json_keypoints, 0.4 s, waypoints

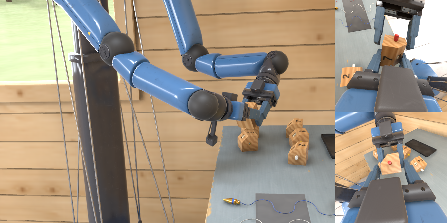R 562 109 155, -29 89 -34, 95 31 0, 68. L 553 139 128, 24 -76 -60, -95 -30 0, 51. Camera 1561 -844 557, -79 55 -27, 58 81 -6
{"right": {"points": [597.3, 2.0, 196.0, 520.7, 95.7, 155.1, 604.0, 122.9, 155.4]}, "left": {"points": [524.4, 230.9, 200.1, 519.3, 128.5, 128.3, 587.3, 149.9, 128.2]}}

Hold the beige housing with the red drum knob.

{"right": {"points": [598.3, -4.1, 198.3, 522.0, 89.8, 157.6, 605.3, 116.8, 157.8]}, "left": {"points": [523.4, 230.7, 200.8, 523.1, 129.6, 129.1, 582.2, 148.4, 129.2]}}
